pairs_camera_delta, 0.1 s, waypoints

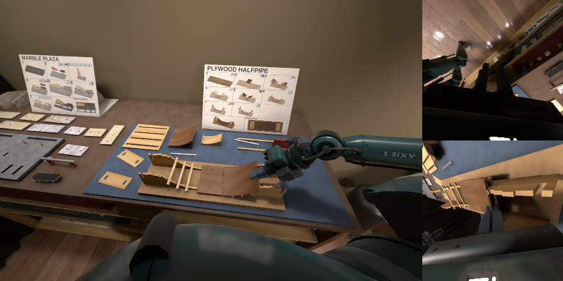R 142 112 493, -63 49 60, 77 52 38, 2. L -500 214 306, 0 71 71, -44 -63 64, 18. Base. Head -15 45. Camera 1380, 0 -71 -71

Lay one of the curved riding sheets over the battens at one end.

R: rotation rx=-0.1 ry=+0.2 rz=-0.1 grip=+17 | L: position x=+0 y=+0 z=+0 | base forward=+0 left=+0 turn_left=+0.0 | head pan=+0.2 tilt=+0.0
